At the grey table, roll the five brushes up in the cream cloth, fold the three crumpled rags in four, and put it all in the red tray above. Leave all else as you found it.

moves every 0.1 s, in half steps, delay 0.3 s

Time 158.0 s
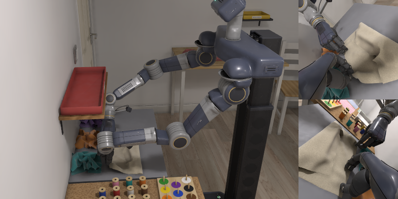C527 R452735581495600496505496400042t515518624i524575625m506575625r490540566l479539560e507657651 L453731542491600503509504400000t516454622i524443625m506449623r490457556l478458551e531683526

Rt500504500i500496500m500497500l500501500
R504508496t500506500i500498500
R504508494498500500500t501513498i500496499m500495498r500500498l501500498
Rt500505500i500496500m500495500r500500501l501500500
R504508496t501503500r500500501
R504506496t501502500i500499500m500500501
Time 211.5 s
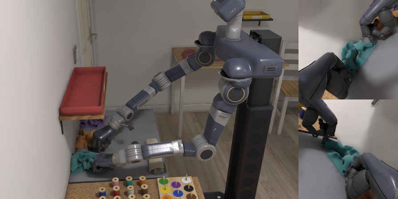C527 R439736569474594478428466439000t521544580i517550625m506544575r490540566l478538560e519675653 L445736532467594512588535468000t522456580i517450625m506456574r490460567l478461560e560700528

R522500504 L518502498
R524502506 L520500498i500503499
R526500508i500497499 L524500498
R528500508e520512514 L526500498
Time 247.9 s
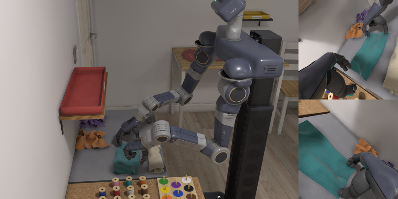C527 R474731585498600500402498479070t515504625i523589626m506590626r490540565l479539559e549696652 L486713525492600505585510448044t515483624i524423625m507423625r490460566l479461559e574704527

R502496494500464502500t500507500i500497500m500495500r500500499l500500499 L514490480
R502496494500466500500t500498500i500501500m500500501r500500501l500500501 L514490480500504500500
R502496496500464500500t500504500i500498500m500498500l500501500 L514490480
R502496496500464502500t500499500i500498500m501500500l500500501e472472528 L514490480500504500500
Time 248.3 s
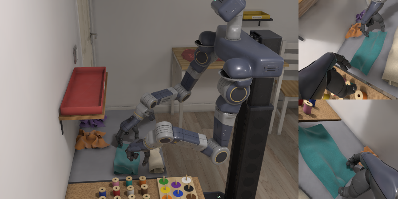C527 R474730584497600499410497456063t515509625i523587626m506587625r490540565l479539559e547694657 L489712521492600505583509446044t515483624i524423625m507423625r490460566l479461559e573703526

R502494494500466502500t500504500i500498500m500497500l500500499 L514490480500504500500
R502496494500464502500t500500499i500498500m500499500l500499500 L514490482500504500500
R502496494500464500500t500504500m500497500 L514490480
R502496494500464500500t500510499i500495500m500494499r500500497l500501498 L514490480500504500500
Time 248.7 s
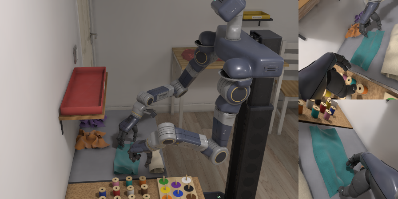C527 R474729583496600499428496431060t515510625i523586626m506585625r490540566l479539560e541687664 L492709516492600505582509443044t515483624i524423625m507423625r490460566l479461559e571703525

R502496494500464502500t500502500i500500499m500499500r499500500l501500500 L514492480
R502496494500466502500t500505500i500497500m500497500r500500499l501500500 L512492480500504500500
R502496494500466500500t500496500m500501500r500500502l500500501 L514490480
R502496494500464500500i500497500l500500501 L514490480500504500500
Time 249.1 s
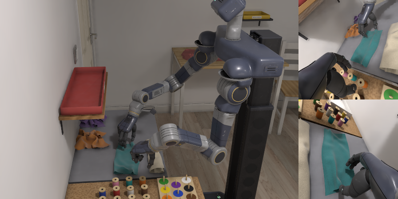C527 R474729582496600498446496416052t515515624i523583626m506581625r490540565l478539559e536683667 L494708512492600505580510441044t515483624i524423625m507423625r490460566l479461559e569703525

R500496496500464502500t500498500i500497500m500499500 L514490482
R502494496500464502500e472480492 L514490480500504500500
R502494494500464502500i500499500m500499500 L514490480
R502496494500464502500t500503500i500499500m500499500 L514492480500504500500e482496498
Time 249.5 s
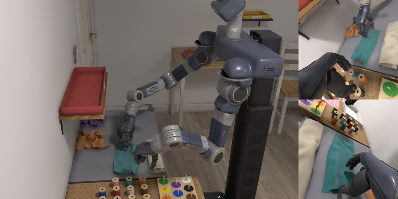C527 R474728580496600497474496404051t515514624i523580625m506580625r490540566l479539559e529678667 L497706507492600506578510439044t515483624i524423625m507423625r490460566l479461559e567702523

R502496494500466502500t500508499i500496499m500497499r500501498l500500499 L514492480
R502496496500474500500t500503500i500498500m500498500r500500499 L510492488
Rt500498500i501500500m500500501r500500501l501500500 L506496494
Rm500501501r500500501l500500501
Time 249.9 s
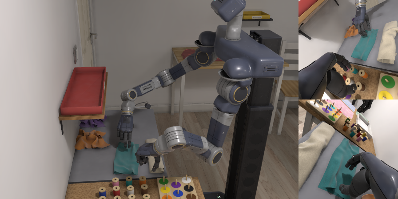C527 R474727579495600496501496400047t515516624i523578625m506578625r490540566l479539560e524674664 L500704503492600506577510437044t515483624i524423625m507423625r490460566l479461559e564701522

Ri500501500
L502498502500502500500
R500506502
R498516506
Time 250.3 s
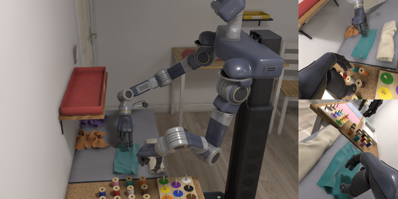C527 R474727578496600496509496401045t515517624i524577625m506577626r490540566l479539560e523674663 L501703501492600506577510437044t515483624i524423625m507423625r490460566l479461559e563701522

R498522508
R498524508
R498520506
R500512502
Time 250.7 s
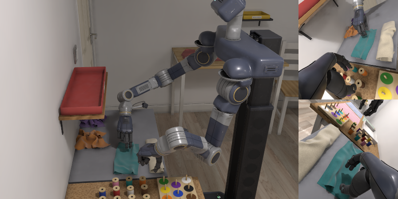C527 R474729579496600496509496400046t515516624i524577625m506577626r490540566l478539560e523674663 L501703501492600506576510436044t515483624i524423625m507423625r490460566l479461559e563701522

R502508502
R502510502
R502508500
R502506500
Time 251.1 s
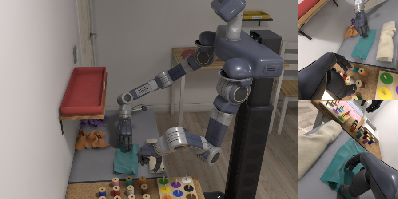C527 R473733580496600496509496400046t515516624i524577625m506577626r490540566l478539560e524676662 L501703501492600506576510436044t515483624i524423625m507423625r490460566l479461559e563701522

R502506500
R502508500
R502510500
Rt500501501e498498500
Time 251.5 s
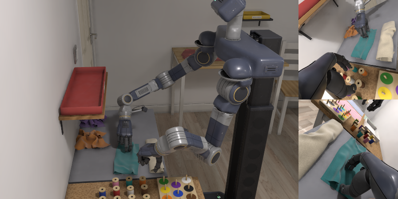C527 R473735580496600496509496400046t515516624i524577625m506577626r490540566l478539560e524676661 L501703501492600506576510436044t515483624i524423625m507423625r490460566l479461559e563701522

hold
hold
Rt499501500i500499500m500499500
Rt500505499i500498500m500497499
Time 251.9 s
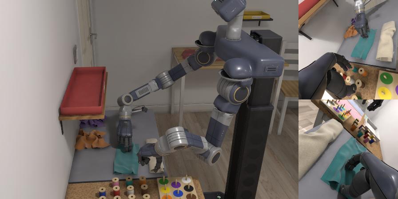C527 R473735580495600496509497400047t515516624i524577625m506577626r490540566l478539560e524676661 L501703501492600506576510436044t515483624i524423625m507423625r490460566l479461559e563701522

Rt500512498i500495499m500494498r500500497l501500498
Rt501518497i499492499m500492498
R504508498r500500497l501501497
R504506496t502514497i499493499m500494499r500500497l501500497
R504506496t501505500i500496500m500496500r500500497l501500497
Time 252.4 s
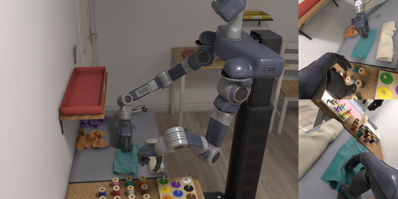C527 R473735580495600497509497400037t515521623i524573625m506573624r490540565l479539559e524675661 L501703502492600506576510436044t515483624i524423625m507423625r490460566l479461559e563701522

Rt500499501r500500497l500500498
Rt499496502m500500501r500500497l500500498
R502504500t499495502m500500501
Rt499493502i501502501m500502501r500500501l501500500
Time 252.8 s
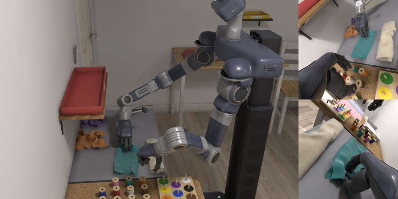C527 R473735580495600496509496400016t516536621i523567624m506566623r490540561l479539556e524676661 L501703501492600506576510436044t515483624i524423625m507423625r490460566l479461559e563701522

R502504500t499490502i501504501m500504501l500500503
Rt499488503i501506501m500505501r499501505l500499503
Rt499487503m500504501l500499503
R502506502t500487502i500504500r500500504l500500502
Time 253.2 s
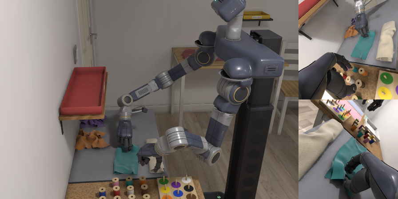C527 R473735579496600496509496400018t516534622i523566625m506567624r491540560l479539554e524676661 L501703501492600506576510436044t515483624i524423625m507423625r490460566l479461559e563701522

Rt500487502m500501500r500500502l500500502
Rt500487502i499500500r500500502
Rt500495501i500501500m500499500r500500501l500500501
Rt501503500i500498500m500497499r500500499
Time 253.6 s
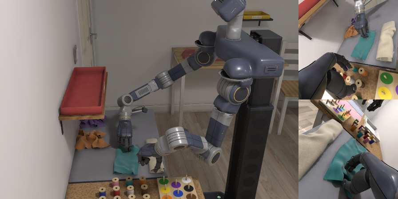C527 R473735579495600496509496400028t515528623i524572625m506571625r490541564l479539558e524676661 L501703501492600506576510436044t515483624i524423625m507423625r490460566l479461559e563701522

R502508502t500500501i501496500m500497500r500500501
R502508500t501502500i500498500m500498500r500499500
Rt501508498i500496499m500496499r500500498l501501498
R504508498t501500500i500499500m500499500r500501500l501500500
